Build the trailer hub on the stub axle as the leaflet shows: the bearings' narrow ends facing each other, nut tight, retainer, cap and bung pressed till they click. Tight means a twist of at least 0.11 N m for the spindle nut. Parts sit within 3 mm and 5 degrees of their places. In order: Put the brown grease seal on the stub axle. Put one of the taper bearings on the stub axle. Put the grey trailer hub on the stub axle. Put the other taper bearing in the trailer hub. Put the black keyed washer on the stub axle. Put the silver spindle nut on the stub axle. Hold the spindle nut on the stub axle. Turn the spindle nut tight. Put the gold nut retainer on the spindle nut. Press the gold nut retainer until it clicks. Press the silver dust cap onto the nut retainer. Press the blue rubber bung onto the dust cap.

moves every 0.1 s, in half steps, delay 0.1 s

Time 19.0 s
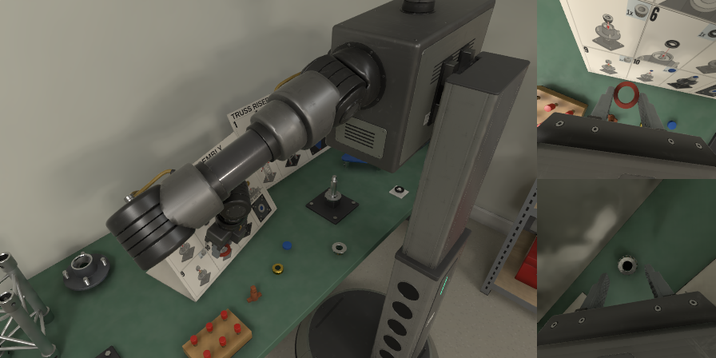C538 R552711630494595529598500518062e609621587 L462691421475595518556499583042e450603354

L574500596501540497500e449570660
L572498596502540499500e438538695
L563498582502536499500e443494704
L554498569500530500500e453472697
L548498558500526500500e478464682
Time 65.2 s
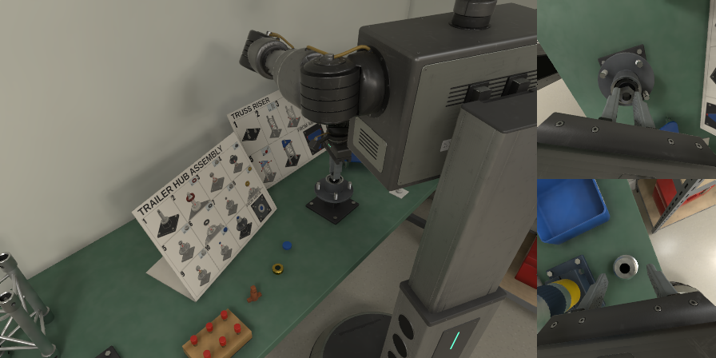C538 R666709563527594518556500417068e686597536 L544688490500600500476500597023e491591499

L500500500500606500500e506484506
L500500500500618500500
L500500500500622500500
L500500500500622500500
L499500499500622500500e509482505
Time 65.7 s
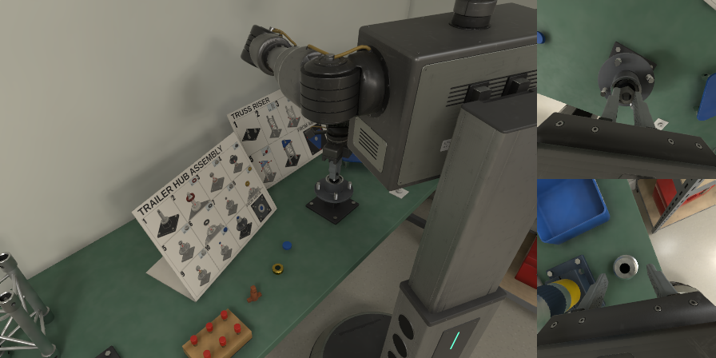C538 R666709563527594518556500417068e686597536 L544688490500600500561500579023e492588500

L499500499500622500500
L499500499500622500500
L499500499500622500500
L499500499500622500500e511482505
L499500499500622500500
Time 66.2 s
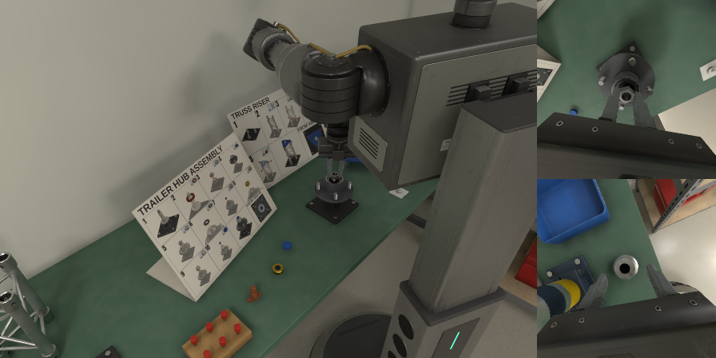C538 R666709563527594518556500417068e686597536 L544688490500600500599500487023e494585501

L499500499500622500500
L499500499500622500500
L499500499499622501500
L497500500499624501500e497504500
L497500500500622500500
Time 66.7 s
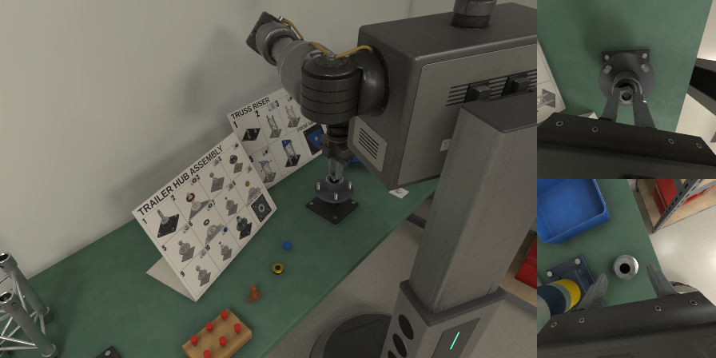C538 R666709563527594518556500417068e686597536 L544689490500600500539500408023e497582502

L497500500500622500500
L497500500500622500500
L497500500500622500500e497506497
L497500500499622501500
L497500500499622501500
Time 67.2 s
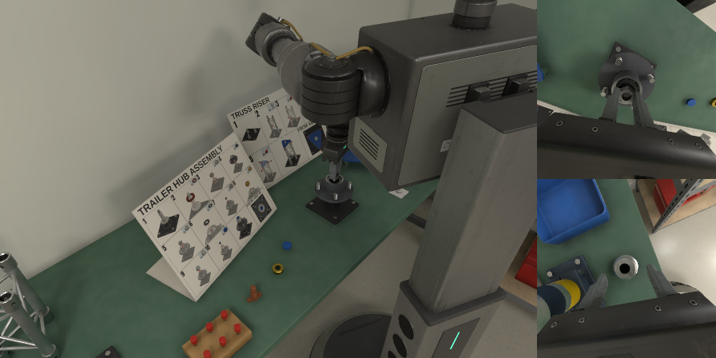C538 R666709563527594518556500417068e686598536 L544689490500600500440500420023e496582502

L497500500500606500500
L497500500500576500500
L497500500500544500511
L499500501500520500500
hold
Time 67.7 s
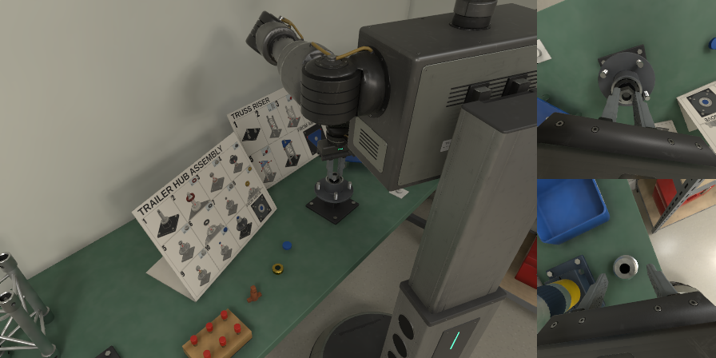C538 R666709563527594518556500417068e686598536 L544689490500600500403500476023e497581502

hold
hold
hold
L501500499500474500500
L499500499500430500500
L499500499500394500500
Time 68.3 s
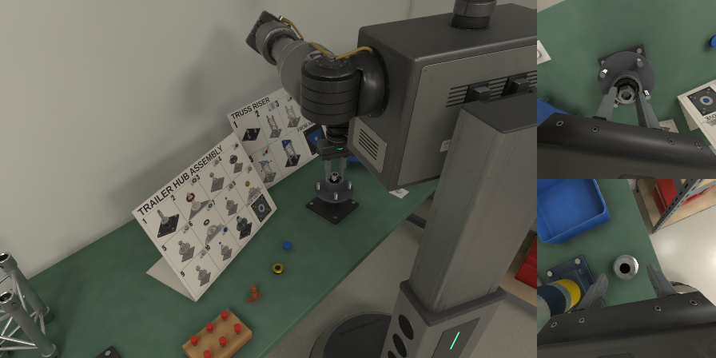C538 R666709563527594518556500417068e686598536 L544689490500600500404500472034e497581502

L499500499500382500500e496512496
L500500500500378500500
L500500500500378500500
L500500500500378500500
L500500500500378500500e493514496
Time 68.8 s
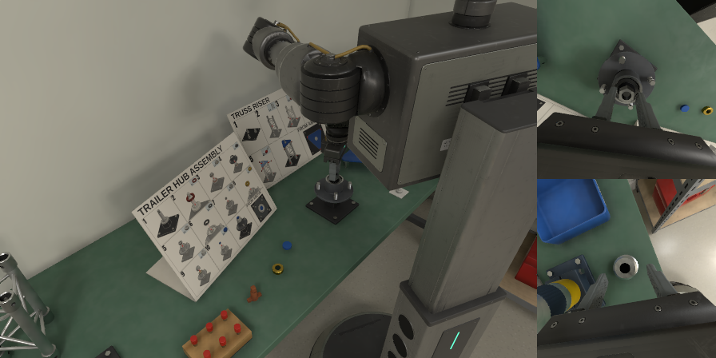C538 R666709563527594518556500417068e686597536 L544689490500600500469500405034e494585501

L500500500499378501500
L501500499500378500500
L500500500501378501500
L500500500501378501500e494512497
L500500500500378500500
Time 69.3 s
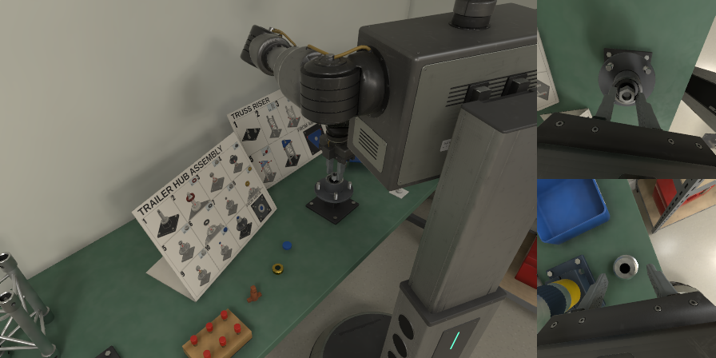C538 R666709563527594518556500417068e686597536 L544689490500600500566500425034e492589499

L500500500500378500500
L500500500500378500500e496512496
L500500500500378500500
L499500499500378500500
L499500499500378500500
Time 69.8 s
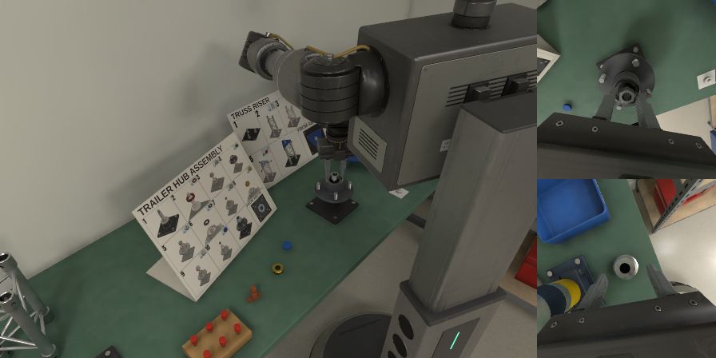C538 R666709563527594518556500417068e686597536 L544689490500600500598500519034e490592498

L500500500499378501500
L500500500499378501500e501508499
L501500499500378500500e507490504
L500500500501378501500e510484507
L500500500500378500500
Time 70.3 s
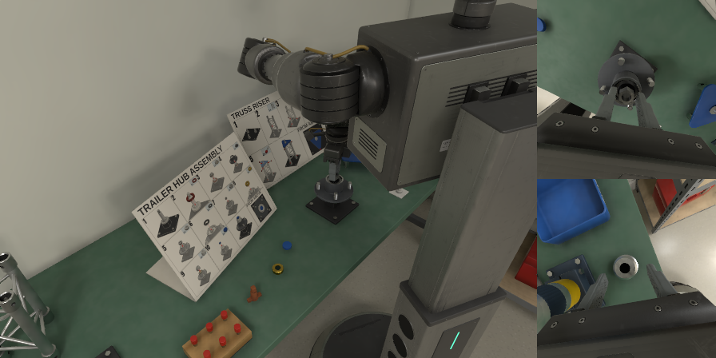C538 R666709563527594518556500417068e686597536 L544689490500600500532500595034e489594498

L500500500500378500500
L499500499500390500500
L499500499500408500500e501504499
L499500499500438500500
L501498501500470500500
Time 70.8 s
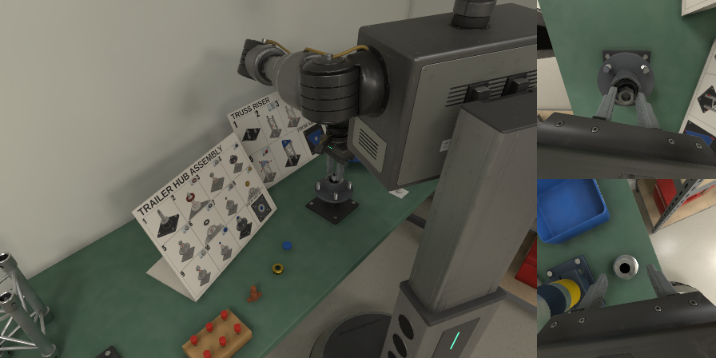C538 R666709563527594518556500417068e686597536 L544689490500600500441500581034e489595497

hold
L500500500
hold
L499500499500500500488
hold
hold
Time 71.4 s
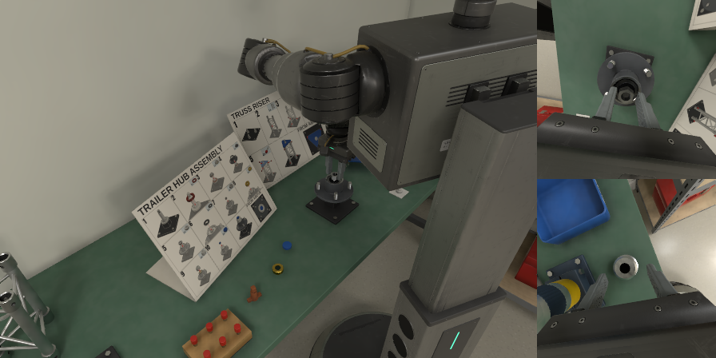C538 R666709563527594518556500417068e686597536 L544689490500600500431500573034e489595497

hold
L500498500500508500490
L500498500500546500490
L500498500500590500490
L500498500500616500500
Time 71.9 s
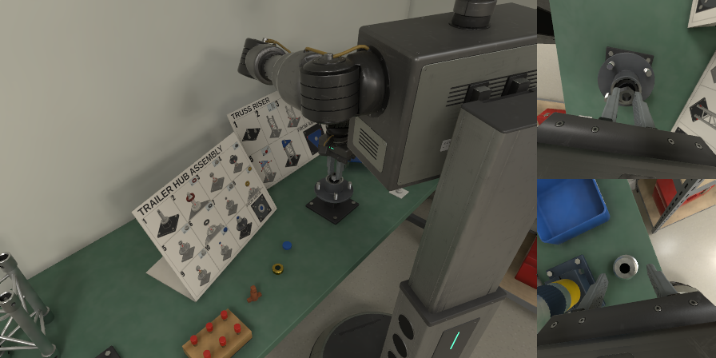C538 R666709563527594518556500417068e686597536 L544689490500600500439500579023e489595497

L500500500500620500500
L500500500500620500500e510482507
L500498500500624500500
L500498500500622500500
L500498500500622500500
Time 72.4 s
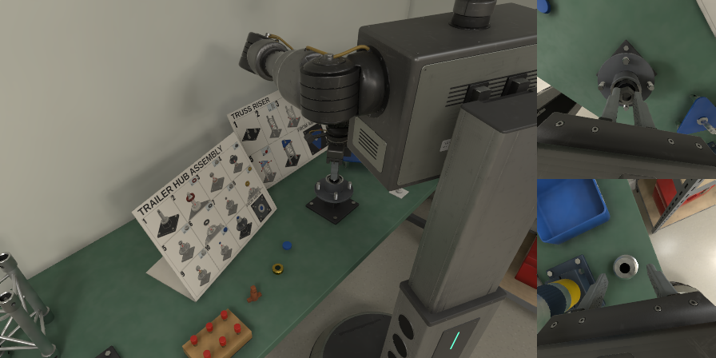C538 R666709563527594518556500417068e686597536 L544689490500600500535500594023e491592499

L500498500500622500500e509484505
L499500499500622500500
L499500499500622500500
L499498499500622500500e509480505
L499498499500624500500
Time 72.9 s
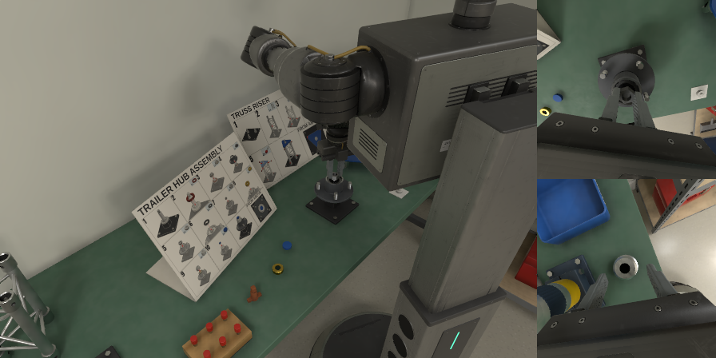C538 R666709563527594518556500417068e686598536 L544689490500600500599500517023e492589500

L499498499500622500500
L499498499500624500500
L499500499500622500500
L499500499500622500500e510478507
L497498500500622500500
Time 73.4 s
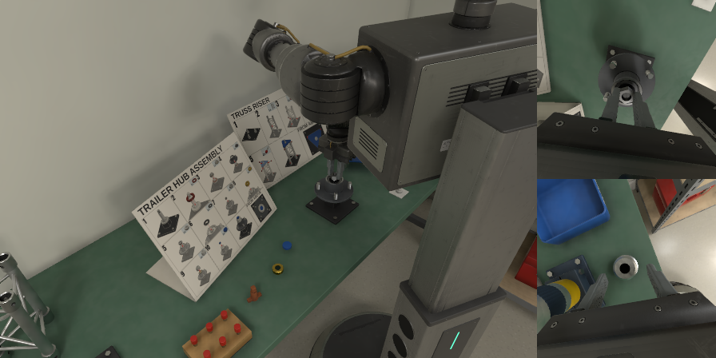C538 R666709563527594518556500417068e686597536 L544689490500600500564500423023e495585501

L497498500499622501500
L497498500499622501500
L497498500500620500500e493502499
L497500500500622500500
L497498500500622500500
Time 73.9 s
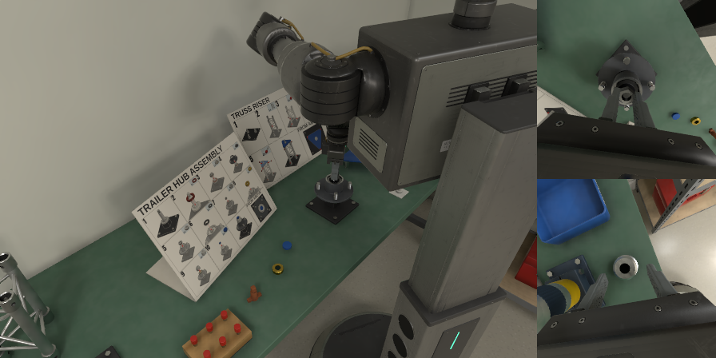C538 R666709563527594518556500417068e686597536 L544689490500600500466500406023e497582502

L497498500500618500500
L497498500500600500500
L497498500500574500511
L499498501500542500500
hold
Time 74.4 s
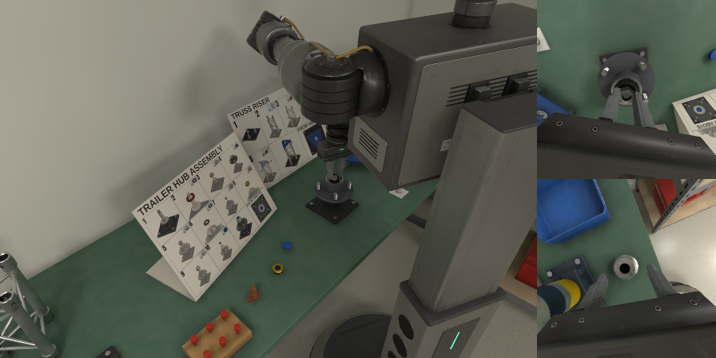C538 R666709563527594518556500417068e686597536 L544689490500600500405500468024e497581502

L500500500
L500500500500492500500
L500500500500454500500
L500500500500410500500
L499500499500384500500
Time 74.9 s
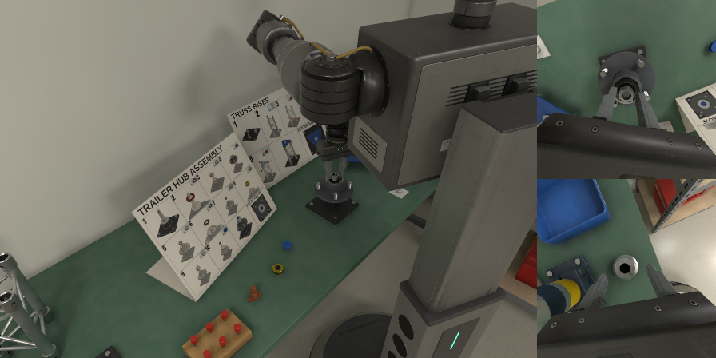C538 R666709563527594518556500417068e686597536 L544689490500600500406500465034e497581502

L499500499500378500500e493514496
L500500500500378500500
L501500499500378500500
L500500500499378501500
L500500500500378500500e496512496
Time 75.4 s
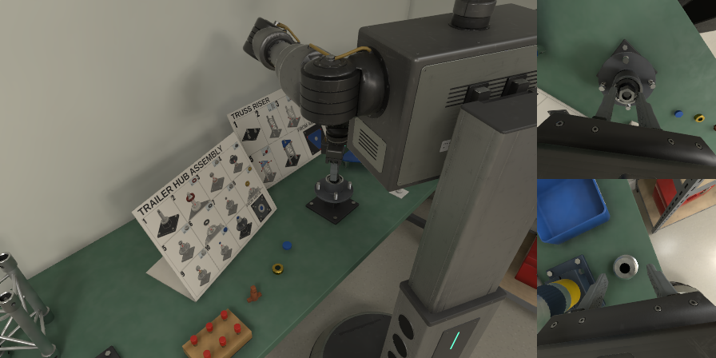C538 R666709563527594518556500417068e686598536 L544689490500600500481500402034e494585501

L499500499500378500500
L501500499500378500500
L500500500500378500500
L499500501501378501500
L500500500501378501500e497514497
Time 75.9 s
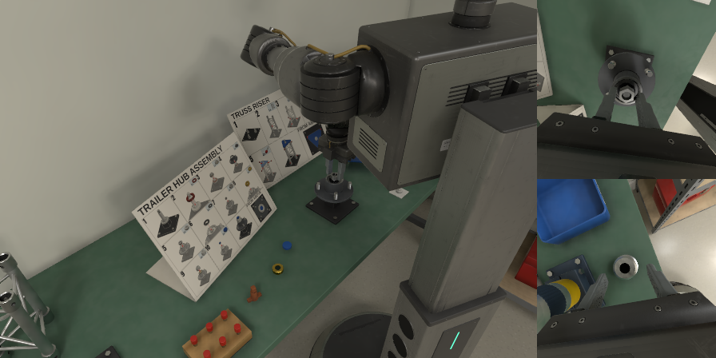C538 R666709563527594518556500417068e686597536 L544689490500600499575499434034e492589499

L501500499500378500500
L500500500500378500500
L500500500500378500500e497508497
L499500499499378501500
L500500500499378501500
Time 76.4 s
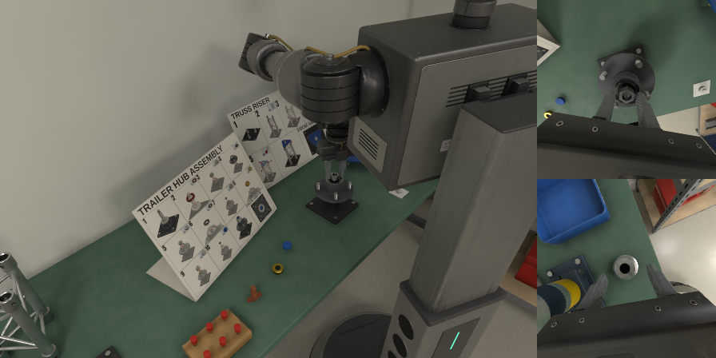C538 R666709563527594518556500417068e686597536 L544689490500600500595500532034e490592498

L500500500500378500500
L500500500501378501500
L499500499500378500500e501494501
L499500499500378500500e509484505
L500498500500378500500
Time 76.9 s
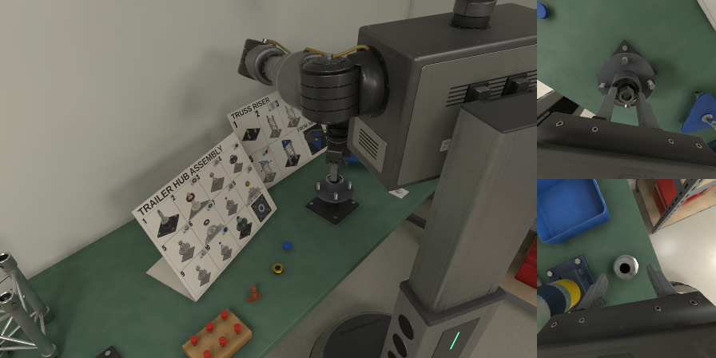C538 R666709563527594518556500417068e686597536 L544689490500600500520500598034e489595497

L501500499500382500500
L500500500500400500500
L500500500500422500500
L500500500500454500500
L500500500
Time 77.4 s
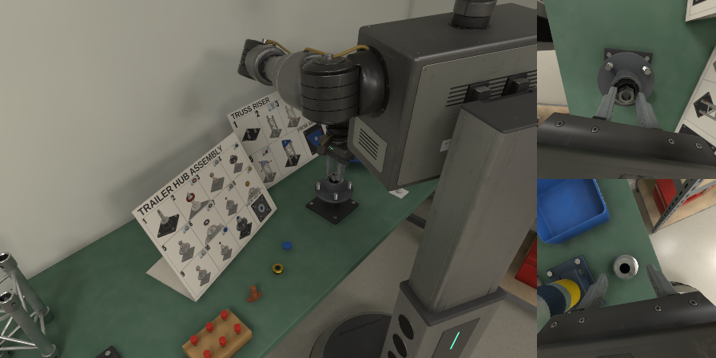C538 R666709563527594518556500417068e686598536 L544689490500600500436500577034e489596497

Le504496501
hold
hold
hold
L499500499500500500488
hold
